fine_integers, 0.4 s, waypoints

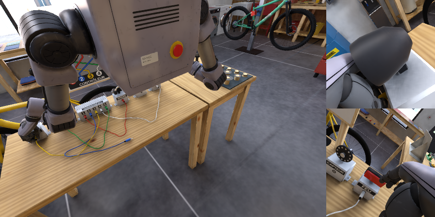R 396 -330 213, -1 2 -100, 100 0 -1, 96, tips 15 -12 123, 26 106 124, 5 106 125, -16 106 122, -40 102 103. L 492 530 46, 3 0 -100, 2 -100 0, 6, tips 12 -38 124, 21 -58 126, 5 -58 125, -12 -43 56, -28 -40 51. Base. Camera -423 220 672, 66 -41 -63, -58 -81 -7
39649,-32979,21271,-22095,-22029,-198,9600,1510,-1216,12303,2593,10554,12440,500,10640,12529,-1611,10626,12171,-3973,10206,10316,49151,52980,4637,31386,283,410,552,1221,-3777,12364,2140,-5811,12563,500,-5847,12523,-1174,-4253,5577,-2779,-4036,5078,0,0,0

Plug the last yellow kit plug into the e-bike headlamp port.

40003,-33030,21409,-22110,-22048,-224,9600,1499,-1201,12307,2592,10539,12445,500,10631,12533,-1610,10615,12175,-3972,10200,10320,48652,52846,4439,31325,356,216,0,1856,-6411,11204,2044,-4241,11953,500,-4421,11877,-1164,-4257,5568,-2737,-3962,5141,40,-3,-15
